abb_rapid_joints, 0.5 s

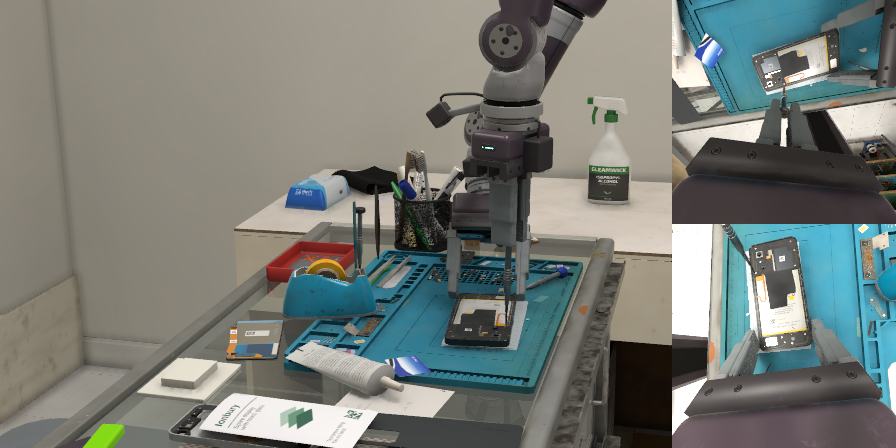R joints -20 31 78 42 65 40 47, 401 77 26, -8 59 -80, 99 14 0, 74. L joints -2 18 28 119 0 14 162, 354 177 131, 1 0 -100, -35 -94 0, 14. Torso joints 900. Base. Camera 121 1414 486, 33 -91 -26, -94 -33 -3
T_ROB_R: MoveAbsJ [-20.4,31.0,77.6,42.5,65.1,40.2,46.6], vmax, fine, tool0;
T_ROB_R: g_MoveTo 74.5;
T_ROB_L: MoveAbsJ [-2.4,18.3,28.4,118.9,0.0,13.7,162.0], vmax, fine, tool0;
T_ROB_L: g_MoveTo 13.7;
Set_torso [900.3];
Set_base [0.0,0.0,0.0];

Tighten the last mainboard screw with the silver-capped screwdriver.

T_ROB_R: MoveAbsJ [-20.4,31.0,77.6,42.5,65.0,40.2,46.7], vmax, fine, tool0;
T_ROB_R: g_MoveTo 68.0;
T_ROB_L: MoveAbsJ [-2.5,18.0,28.2,118.9,0.0,14.0,162.2], vmax, fine, tool0;
T_ROB_L: g_MoveTo 0.0;
Set_base [0.0,0.1,0.0];
